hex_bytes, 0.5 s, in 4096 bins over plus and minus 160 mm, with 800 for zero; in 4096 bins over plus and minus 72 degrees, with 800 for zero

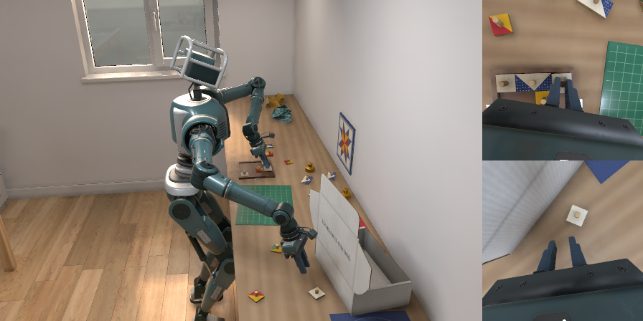R 185 959 1138, 34 93 -15, -41 0 -91, 25. L 104 966 1935, 40 91 -7, -17 0 -99, 10. Base. Camera 1026, -1 44 90, 100 3 0

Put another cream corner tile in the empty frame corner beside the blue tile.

9499CE9217F7826823C52800800800800800800FEE800800800
